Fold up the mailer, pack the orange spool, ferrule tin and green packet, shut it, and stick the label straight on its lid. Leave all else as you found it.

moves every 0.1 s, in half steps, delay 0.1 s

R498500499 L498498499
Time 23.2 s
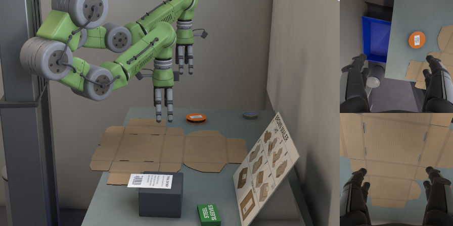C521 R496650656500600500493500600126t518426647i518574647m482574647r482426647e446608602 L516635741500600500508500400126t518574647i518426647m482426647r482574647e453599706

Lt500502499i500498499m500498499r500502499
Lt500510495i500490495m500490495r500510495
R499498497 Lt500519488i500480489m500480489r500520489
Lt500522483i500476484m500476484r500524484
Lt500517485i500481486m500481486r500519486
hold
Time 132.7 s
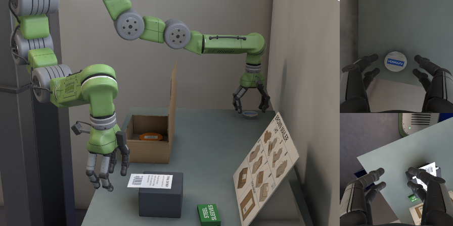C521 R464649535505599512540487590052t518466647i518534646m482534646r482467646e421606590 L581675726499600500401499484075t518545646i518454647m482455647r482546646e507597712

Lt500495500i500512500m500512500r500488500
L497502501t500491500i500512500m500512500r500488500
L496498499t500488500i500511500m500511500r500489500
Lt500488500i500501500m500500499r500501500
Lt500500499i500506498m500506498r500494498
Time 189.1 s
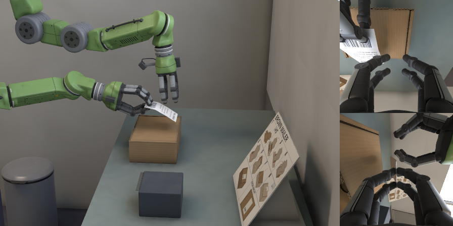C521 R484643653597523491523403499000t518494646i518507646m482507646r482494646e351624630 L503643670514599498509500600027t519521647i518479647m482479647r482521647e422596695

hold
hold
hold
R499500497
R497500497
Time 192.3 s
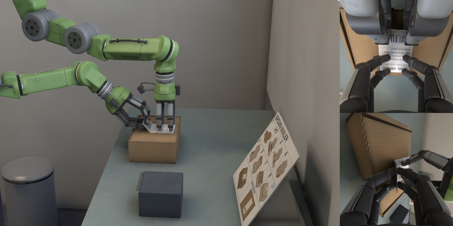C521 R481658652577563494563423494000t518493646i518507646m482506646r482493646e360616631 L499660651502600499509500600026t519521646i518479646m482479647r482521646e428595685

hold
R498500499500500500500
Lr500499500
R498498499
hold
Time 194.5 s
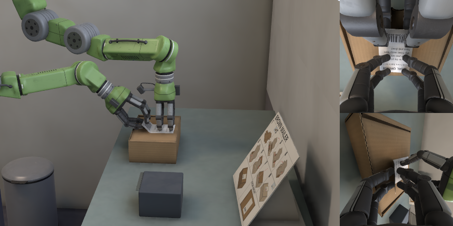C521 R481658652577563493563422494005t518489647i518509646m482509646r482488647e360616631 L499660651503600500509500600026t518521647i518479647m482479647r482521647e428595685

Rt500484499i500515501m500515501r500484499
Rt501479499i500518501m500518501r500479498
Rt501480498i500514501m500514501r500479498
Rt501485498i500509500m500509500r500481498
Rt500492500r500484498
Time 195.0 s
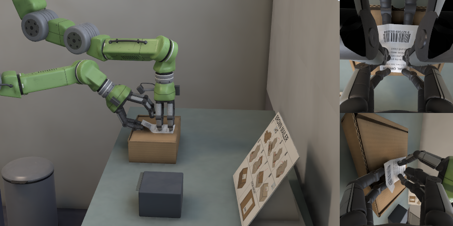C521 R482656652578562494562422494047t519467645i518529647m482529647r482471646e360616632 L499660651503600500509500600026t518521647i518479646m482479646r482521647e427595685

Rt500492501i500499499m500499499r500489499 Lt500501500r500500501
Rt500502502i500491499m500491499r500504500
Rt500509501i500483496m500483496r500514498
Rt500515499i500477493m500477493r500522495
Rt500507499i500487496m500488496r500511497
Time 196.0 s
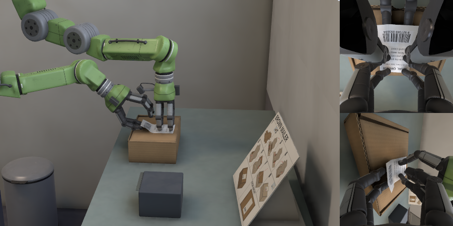C521 R481656652578562494562422494045t519469646i518530646m482530647r482473646e360616631 L499660651503600500509500600026t518521647i518479646m482479646r482521647e428595685

R487506500r500484500 Li500496501r500501500
R477504501
R461502502 Li500496502m500500501
R448500504r500487499 Lt500499500m500499501
R453500501r500486498 Lr500501501
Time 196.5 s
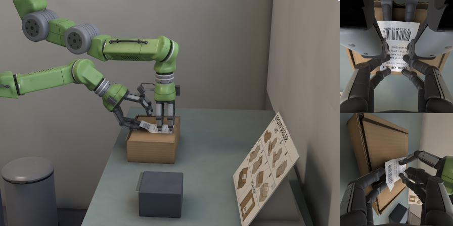C521 R478655653578562494562421494048t519468646i518531647m482531647r482469648e357617631 L499660651503600499509501600026t519521646i518479646m482481646r482520646e428595685

R470502501 Lt500500501
Lm500497501
Rr500492500 Lr500501501
Rt500501500i500498500m500498500r500494500
R496500499t500504501i500495500m500495500r500502501 Lm500497501r500502501
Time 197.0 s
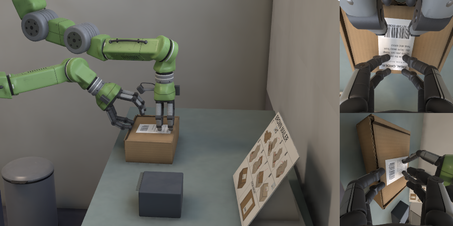C521 R474655653578562494562422494048t519468646i518531647m482531647r482465646e353617630 L499660651503600499509501600026t519520647i518479647m482480647r482520646e428595685

R496490499i500495500m500495500r500504501 Lt500501500
R479486501t500505500r500504501
R458488505r500505500 L495516503t500502500
R433494505499502502500r500505500 L495502503m500496501
R417494504499506504500i500498500m500498500r500502500 L493486502
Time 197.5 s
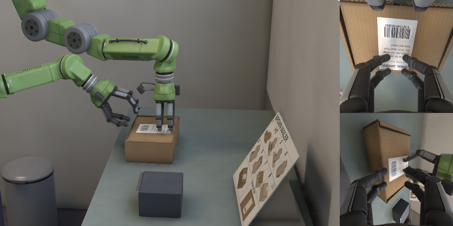C521 R468652654578563494563422494037t519474647i518527647m482526647r482469647e349617629 L499660651503600499508501600027t519521647i518479647m482480647r482520646e428595685

R414492480498514506500i500499500m500499500r500504500 L475472500502504501500r500502501
R418490450500522506500 L453464497501506498500t500499500i500501500m500501500r500501500
R424488424501528504500m500501500 L432482501i500503498r500499499
R431488416501530504500 L430502507500502500500m500502499
R455490439499522504500 L449520507i500502499
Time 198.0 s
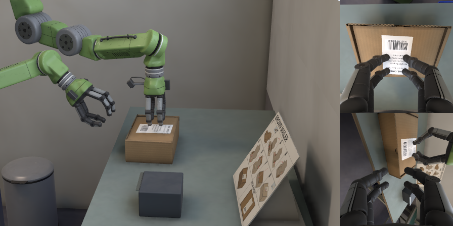C521 R447650643573566482564425483036t519474646i518525647m482526647r482474647e334617623 L489656651503600500511500599027t519521647i518478647m482478647r482522647e420597687

R482496471499510502500 L478528503
L496530501
L500528500
L499518502
hold
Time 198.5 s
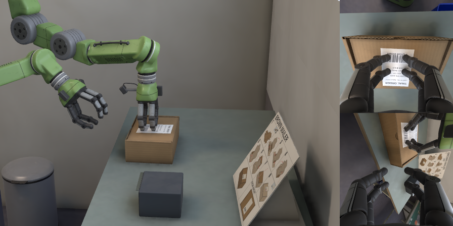C521 R444649637570567477564426479036t519474646i518525647m482526647r482474647e329616621 L485661651503600499512500599026t519521646i518479646m482479646r482521646e415601689

Lr500500501
Lm500500501
hold
Li500499501r500501501
R499500502
R501502503 Lm500499501
hold
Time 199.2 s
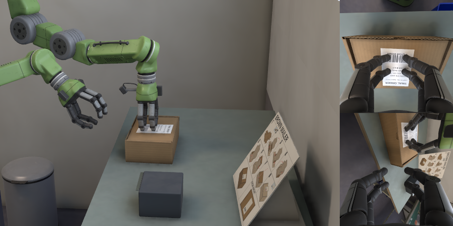C521 R443649637570567477564426479036t519474646i518525647m482526647r482474647e329616621 L485661651503600499512500599026t519521646i518479646m482479646r482521646e415601688

hold
hold
Rt500496500i500505500m500504500r500495500 L497492503t500505501i500493501m500494501r500506502
Rt500490500i500511500m500510500r500490500 L496466505t500513500i500486500m500486500r500513501
Rt500485500i500515500m500515500r500485500 L498438514499500496500t500516500i500482500m500482500r500519500
Rt500483500i500517500m500517500r500483500 L494426532496500488500t500516499i500483499m500483499r500517499
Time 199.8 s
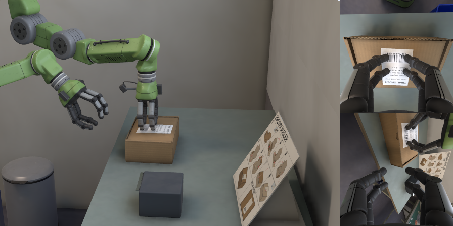C521 R444650637570567477564426479044t519470647i518530647m482530647r482470647e330617621 L484658652502600500512500599037t519526647i518473647m482474647r482526648e415600689

Rt500486500i500515500m500515500r500485500 L490436564492500487500t500516500i500484500m500484500r500516499
L491450592490500491500t500513500i500488500m500487500r500512499
L492460607487500494500i500492500
L495464610487502494500r500504500
Ri500501500 L495466610487502494500
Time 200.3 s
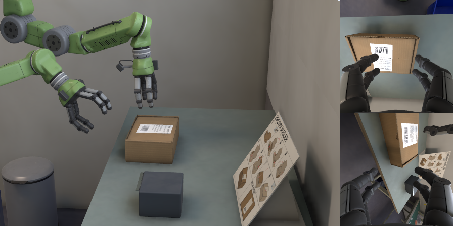C521 R443650637570567477564426479082t519451647i518549647m482549647r482451647e329617621 L483643669512599492512507599082t519549647i518452647m482451647r482548646e406600699

L494466601490502492500e474506540
L493476565e484504524
Le496502507
hold
hold
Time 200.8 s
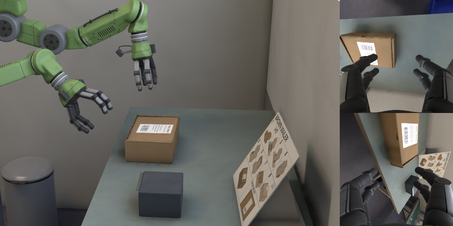C521 R444650637570567477564426479083t519451647i518549647m482549647r482451647e330617621 L483637688516597484514514598084t519550647i518450647m482450647r482550647e400601708

hold
hold
R496498501
R494498500 L496498501
hold
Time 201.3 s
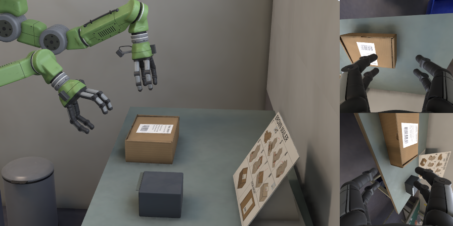C521 R444650637570567477564426479083t519451647i518549647m482549647r482451647e329617621 L483637688516598485514513598084t519550647i518450647m482450647r482550647e400601708

hold
L498498499
hold
hold
hold
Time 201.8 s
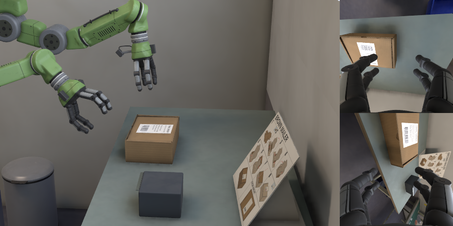C521 R443650637570567477564426479083t519451647i518549647m482549647r482451647e329617621 L483637688516598485514513598084t519550647i518450647m482450647r482550647e400601708

hold
hold
hold
hold
hold
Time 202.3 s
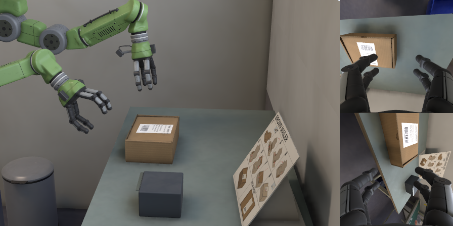C521 R443650637570567477564426479083t519451647i518549647m482549647r482451647e329617621 L482637688516598485514513598084t519550647i518450647m482450647r482550647e400601708

done
